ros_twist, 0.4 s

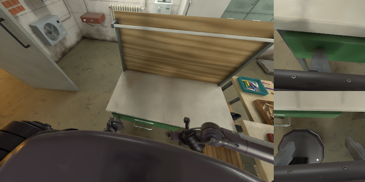R 262 -215 876, 24 2 -97, 9 -100 0, 110. L 331 216 734, 78 0 -63, 0 -100 0, 0. Base. Head 12 56. Camera 119 13 1526, 55 11 -83, 20 -98 0

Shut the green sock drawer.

right_twist: {linear: {x: 0.000, y: 0.000, z: 0.000}, angular: {x: 0.00, y: 0.00, z: 0.00}}
right_gripper: {position: 0.110}
left_twist: {linear: {x: 0.014, y: -0.001, z: 0.000}, angular: {x: 0.00, y: 0.00, z: 0.00}}
left_gripper: {position: 0.000}
cmd_vel: {linear: {x: 0.000, y: 0.000}, angular: {z: 0.000}}
head: {pan: 0.00, tilt: 0.00}
